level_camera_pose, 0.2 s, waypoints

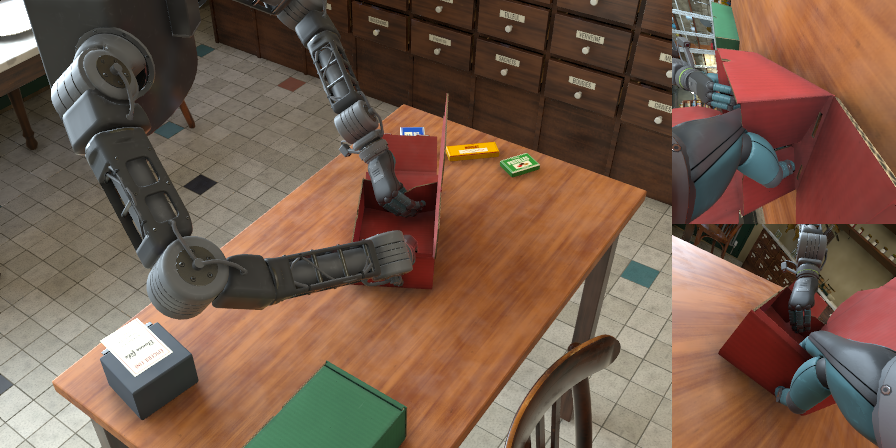R 74 1085 1110, 16 98 12, 12 -14 98, 10, tips 15 40 121, 21 65 125, 4 65 125, -12 66 121. L 118 1092 1331, 74 67 -1, 17 -17 97, 0, tips 19 -41 122, 21 -55 125, 4 -49 123, -11 -48 120. Base. Camera 1914, -3 65 76, 100 5 0
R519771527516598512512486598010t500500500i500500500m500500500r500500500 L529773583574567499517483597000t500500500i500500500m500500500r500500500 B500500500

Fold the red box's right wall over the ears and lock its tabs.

R519771527516598512513486598001t503520491i499483494m500490496r500497499 L530775584576565498517482597000t501476488i498518492m500506497
